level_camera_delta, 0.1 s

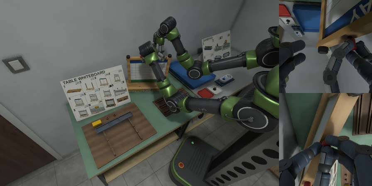R 138 555 911, 1 100 -2, 52 -3 -85, 5, tips 0 -13 146, 12 8 146, -12 9 146. L 156 545 871, 65 63 42, -51 -6 86, 65, tips 0 42 145, 12 -40 147, -12 -40 147. Base. Camera 874, 1 73 68, 100 -1 0

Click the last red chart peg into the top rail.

R500502501500500500495t500509497i500494498m500495498 L498516498494499498499t500499501i500500500m500500500 B500500500
